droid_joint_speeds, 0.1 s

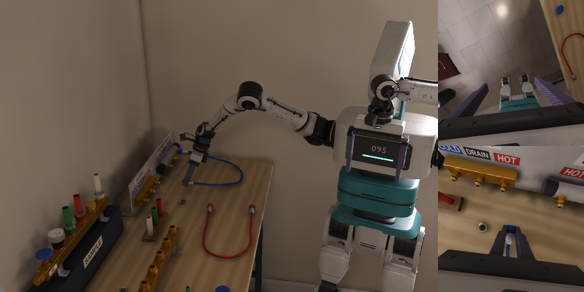R joints 137 39 108 95 76 34 116, 200 -755 51, 19 -34 -92, -93 -37 -5, 23. L joints 143 11 -104 79 141 -99 66, 372 19 369, 0 0 -100, 0 -100 0, 128. Torso joints 360. Camera 1586 178 1010, -79 -44 -43, -47 88 -3

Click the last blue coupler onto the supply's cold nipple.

[-0.09, -0.02, 0.23, -0.47, -0.22, 0.29, 0.79, 1.00, -0.01, 0.01, 0.00, 0.02, 0.00, 0.02, 0.01, 0.00, 0.007]
